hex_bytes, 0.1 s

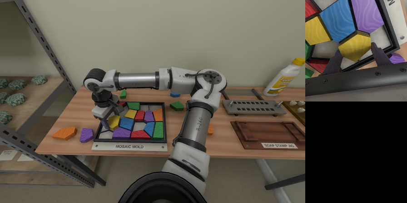R -189 460 332, -1 100 0, -36 -1 -93, 67. Base. Camera 502, 0 71 70, 100 0 0

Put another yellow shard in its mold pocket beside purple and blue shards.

8027FF81C8008008006CC800800800
